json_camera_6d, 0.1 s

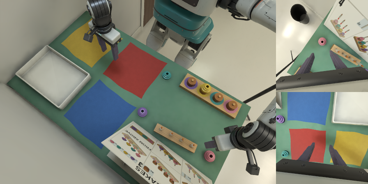R -131 -183 796, -1 36 93, -77 -60 23, 64. L 317 207 684, 0 36 93, -98 16 -6, 68. Base. Camera 1590, 0 -37 -93
{"right": {"position": [-0.131, -0.183, 0.796], "rotation": [-0.640, 0.713, -0.286, -0.769, -0.598, 0.226], "gripper": 0.064}, "left": {"position": [0.317, 0.207, 0.684], "rotation": [0.176, 0.919, -0.353, -0.984, 0.164, -0.065], "gripper": 0.068}, "base": [0.000, 0.000, 0.000]}

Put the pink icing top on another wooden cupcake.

{"right": {"position": [-0.131, -0.183, 0.796], "rotation": [-0.640, 0.714, -0.285, -0.769, -0.598, 0.227], "gripper": 0.064}, "left": {"position": [0.316, 0.248, 0.684], "rotation": [0.179, 0.915, -0.360, -0.984, 0.166, -0.068], "gripper": 0.068}, "base": [0.000, 0.000, 0.000]}
